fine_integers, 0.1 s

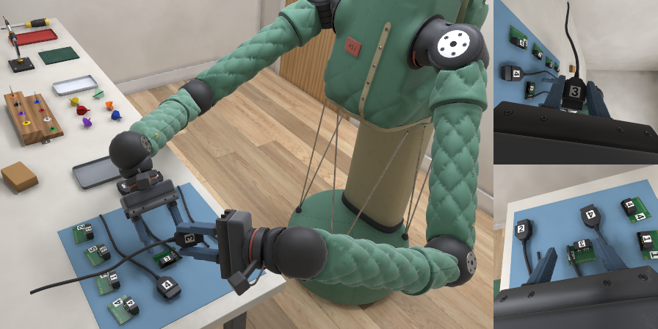R 935 163 50, 4 71 -70, 100 -5 0, 67. L 953 287 176, 55 -81 -21, -13 -33 94, 35. Camera 1215 771 769, -50 -61 -61, -79 61 4
93482,16285,4986,-18080,-17184,-7554,6737,95348,28711,17554,18090,2785,6389,3533

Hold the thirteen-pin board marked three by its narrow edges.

93701,15259,4693,-17911,-17321,-7464,6738,95341,28754,17555,18079,2780,6389,2579
